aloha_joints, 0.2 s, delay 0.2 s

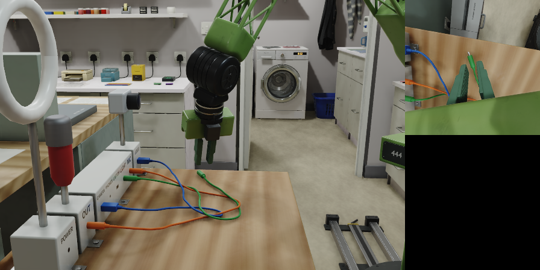R joints 5 39 110 -30 36 119, 796 -130 36, -4 -29 -96, -99 15 0, 19. Torso joints 550. Camera 1234 729 369, -44 -86 -26, -89 45 -1
[0.081, 0.681, 1.917, -0.518, 0.627, 2.076, 0.18, 0.550]

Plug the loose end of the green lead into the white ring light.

[0.088, 0.706, 1.922, -0.542, 0.594, 2.050, 0.18, 0.550]
